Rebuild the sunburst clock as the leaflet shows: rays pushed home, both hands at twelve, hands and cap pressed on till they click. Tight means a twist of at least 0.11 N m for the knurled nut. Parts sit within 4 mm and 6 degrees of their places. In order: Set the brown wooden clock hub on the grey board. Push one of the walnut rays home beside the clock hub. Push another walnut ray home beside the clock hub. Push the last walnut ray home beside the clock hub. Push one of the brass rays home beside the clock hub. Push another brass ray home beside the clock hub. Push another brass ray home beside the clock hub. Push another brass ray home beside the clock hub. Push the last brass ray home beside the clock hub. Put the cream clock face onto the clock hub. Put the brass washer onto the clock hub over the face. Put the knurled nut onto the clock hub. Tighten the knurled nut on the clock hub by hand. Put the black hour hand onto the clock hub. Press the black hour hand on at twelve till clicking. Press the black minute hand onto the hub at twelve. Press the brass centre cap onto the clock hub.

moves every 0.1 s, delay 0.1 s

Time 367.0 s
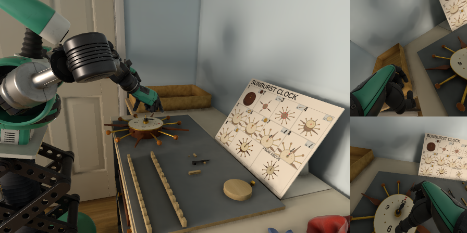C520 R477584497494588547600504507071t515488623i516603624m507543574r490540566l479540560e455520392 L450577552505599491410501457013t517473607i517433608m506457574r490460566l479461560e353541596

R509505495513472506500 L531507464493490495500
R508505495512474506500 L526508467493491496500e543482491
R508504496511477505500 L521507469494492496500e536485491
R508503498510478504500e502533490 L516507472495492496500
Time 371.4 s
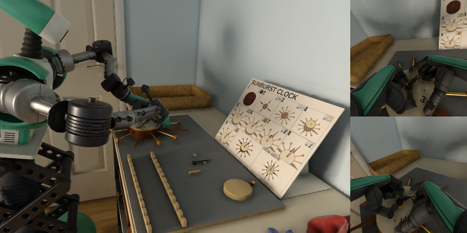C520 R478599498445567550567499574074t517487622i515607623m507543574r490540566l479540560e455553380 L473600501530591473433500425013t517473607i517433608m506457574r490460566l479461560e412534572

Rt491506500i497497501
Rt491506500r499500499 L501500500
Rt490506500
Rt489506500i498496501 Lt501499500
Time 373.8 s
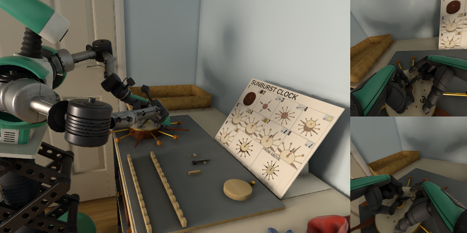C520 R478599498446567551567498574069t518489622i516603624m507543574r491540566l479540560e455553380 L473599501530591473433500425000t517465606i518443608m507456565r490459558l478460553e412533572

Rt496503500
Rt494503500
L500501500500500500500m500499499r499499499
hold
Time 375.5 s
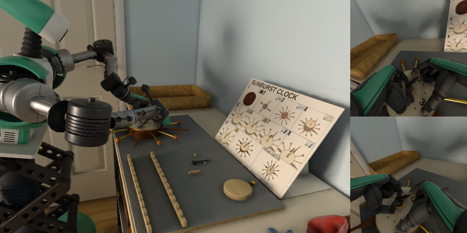C520 R478598498445567550567498574066t516490623i515599625m507543574r491540566l479540560e455553380 L473598501534591477443500418001t517465605i518443608m507455562r490458556l478459551e415533568

Rt497502500 L501500500500494500500
Rt495502500 L501500500500496500500
Rt496502500i498492502 L500500500500497500500
L500501500
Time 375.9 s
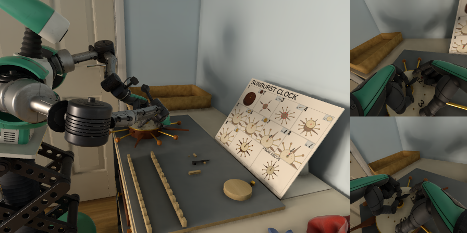C520 R478598498445567550567498574065t516491623i514599625m507543574r491540566l479540560e455553380 L473598501535591480450500414001t517465605i518443608m507455562r490458556l478459551e417534566

L500502500
L501504500
R498505500i499494501 L500504500
Ri499495501 L500504500
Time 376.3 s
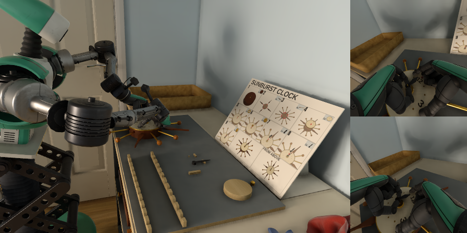C520 R478598498445567550567499574065t516491623i515598626m507543574r491540566l479540560e455553380 L473599501536591480451500413001t517464605i518443607m507455562r490458556l478459551e417534566

Ri499496500
Ri499497500
Ri499498500 Lt503480489r500499500
hold
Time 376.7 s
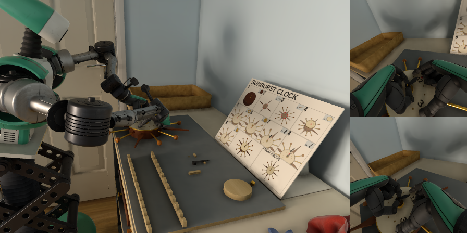C520 R478598498445567550567499574065t516491623i515598626m507543574r491540566l479540560e455553380 L473599501536591480451500413001t517464604i518443607m507455562r490458556l478459551e417534566

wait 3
Ri499497501 L500502500500499501500
L500500500500497501500
L500499500500496500500
L500498499500495500500e504497494
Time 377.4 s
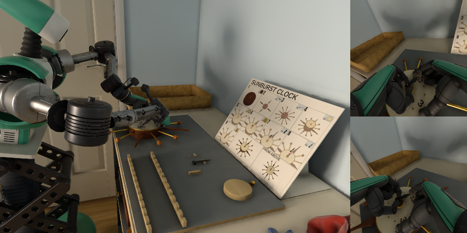C520 R478598498445567550567499574065t516491623i515598626m507543574r491540566l479540560e455553380 L473599501535591481452500412001t517464605i518443608m507455562r490457556l478459551e417534566

Ri498498500 Le503495494
Ri498499500 L501499500500498500500
Ri498500499 L501500501
Ri498501499 L500502501
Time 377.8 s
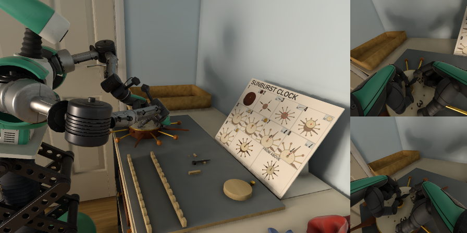C520 R478598498445567550567499574065t516491623i515598626m507543574r491540566l479540560e455553380 L473598501536591482456500410001t516465605i519443607m507455562r490457556l478459551e418533564

Rt496501500 L500503500
L500503500
L501502500
Rt496502500i499500500 L500502500
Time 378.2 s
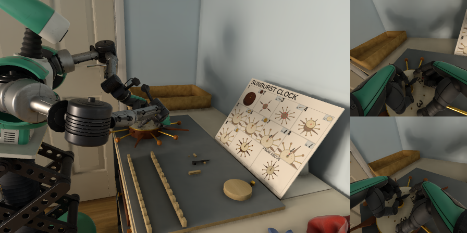C520 R478598498445567550567499574065t516491623i515599625m507543574r491540566l479540560e455553380 L473599501537591482457500410001t516465605i519443607m507455562r490457556l478459551e419533564

hold
Ri499499500 L500501500
hold
hold
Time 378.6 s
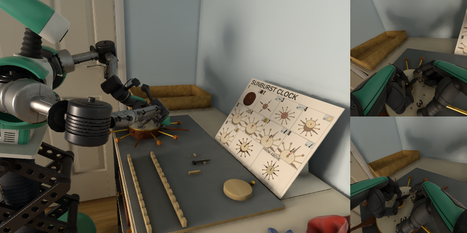C520 R478598498445567550567499574065t516492623i515599625m507543574r491540566l479540560e455553380 L473600501537591482457500410001t516465605i519443607m507455562r490457556l478459551e419534564

Ri499498500
hold
Ri499497501
Ri499496501
Ri499495501
hold
Ri499495501
Ri499495501
Ri499494501 L500501501500498500500
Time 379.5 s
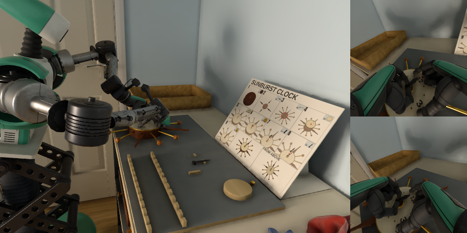C520 R478598498445567550567499574065t516491623i516599625m507543574r491540566l479540560e455553380 L473600501537591482457500410001t516465605i519443607m507455562r490457556l478459551e419534564

hold
L501501500500498500500
Rt495502500i498494501 L501502500
Ri498494501 L500503500t505479488i505521484
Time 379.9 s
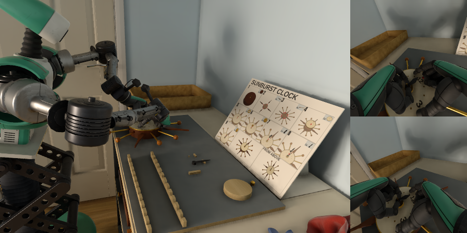C520 R478598498445567550567499574064t516491623i516598626m507543574r491540566l479540560e455553380 L473600501537591483459500409001t516465605i519443607m507455562r490457556l478459551e419534563

Ri498493501 L500503500
hold
hold
hold
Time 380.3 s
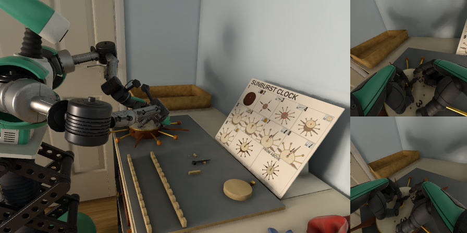C520 R478598498445567550567499574064t515491623i515597626m507543574r491540566l479540560e455553380 L473601501537591483459500409001t517465605i519443607m507455562r490457556l478459551e419535563

hold
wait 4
L501502500500501500500
L501503500500502500500
L500504501500502500500
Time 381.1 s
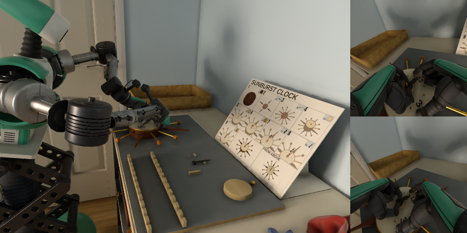C520 R478598498445567550567499574064t515491623i515597626m507543574r491540566l479540560e455553380 L473601501537591483458500409001t517465605i519443607m507455562r490457556l478459551e419535563

L500505501500502501500
L501507500
L501508500
Rt496501500 L500510500
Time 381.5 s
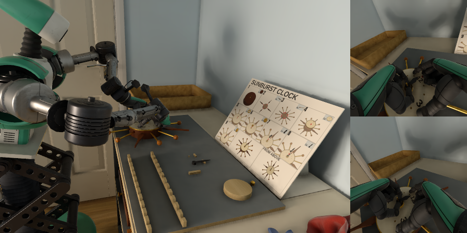C520 R478598498445567550567499574063t515492623i515596626m507543574r491540566l479540560e455553380 L473601501537591482456500410001t517465604i519443606m507455562r490457556l478459551e419535564

Ri499495501 L500511500
Lt503479488i504520487
L501511500500500501500
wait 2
Ri499496501 L501507501
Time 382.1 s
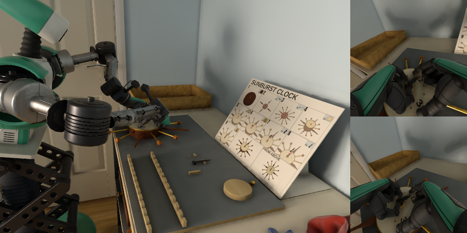C520 R478598498445567550567499574063t515492623i515596626m507543574r491540566l479540560e455553380 L473601501538591483456501410001t518465604i519443606m507455562r490457556l478459551e419535564

Rt497501500 L501503501
Ri499497500 L501500500
Ri499498500 L501497500
Ri499499500
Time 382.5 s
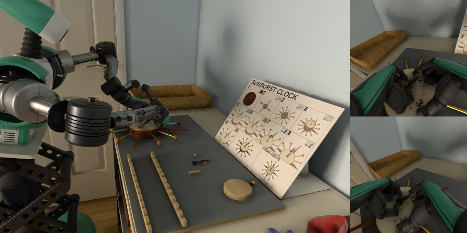C520 R478598498445567550567499574063t516492623i516595626m507543574r491540566l479540560e455553380 L473601501537591483456500410001t517464605i519443607m507455562r490457556l478459551e419535564

Ri498500500 Lt504479487i504521485
L500499500
hold
Ri498501499
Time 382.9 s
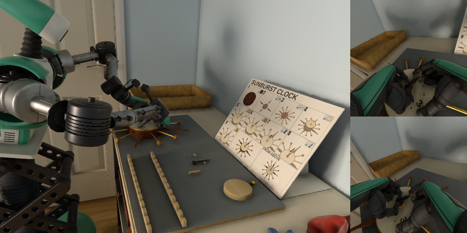C520 R478598498445567550567499574063t516492623i516595626m507543574r491540566l479540560e455553380 L473600501537591482456500410001t517464605i519443607m507455562r490457556l478459551e419535564

hold
Ri498502499
hold
hold
Ri497502499
hold
Ri497501499
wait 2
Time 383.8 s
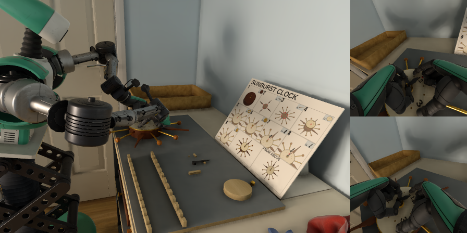C520 R478598498445567550567499575063t515492623i515596625m507543574r491540566l479540560e455553380 L473600501537591482456500410001t517464605i519443607m507455562r490457556l478459551e419535564

Ri498500500
Ri498499500
hold
Ri498498501
Rt497501500
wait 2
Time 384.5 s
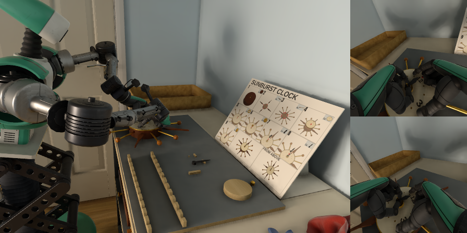C520 R478598498445567550567499574063t515492623i515595627m507543574r491540566l479540560e455553380 L473600501537591482456500410001t517464605i519443607m507455562r490457556l478459551e419535564

hold
Ri497500499
Ri497501499
Ri497502499
Ri498503499
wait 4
R501499499 L501501501t504485491i503516490
R503493497t498500500 L501502501t501495498i501505498
